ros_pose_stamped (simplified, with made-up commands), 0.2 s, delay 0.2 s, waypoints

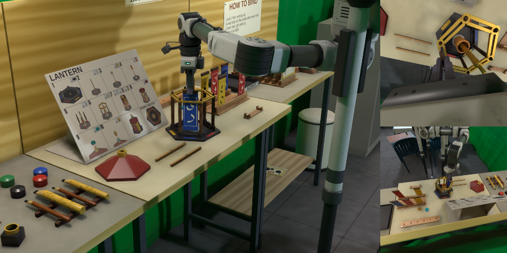R 614 324 176, -1 0 -100, 76 -65 -1, 7. Base. Camera -686 1158 677, 78 -50 -38, -54 -84 0
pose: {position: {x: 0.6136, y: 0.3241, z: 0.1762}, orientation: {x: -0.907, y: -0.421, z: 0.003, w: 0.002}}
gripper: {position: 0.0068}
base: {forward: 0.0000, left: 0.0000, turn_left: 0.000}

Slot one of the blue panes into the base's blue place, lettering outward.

pose: {position: {x: 0.6139, y: 0.3238, z: 0.1661}, orientation: {x: -0.906, y: -0.422, z: 0.002, w: 0.002}}
gripper: {position: 0.0000}
base: {forward: -0.0001, left: -0.0002, turn_left: 0.000}
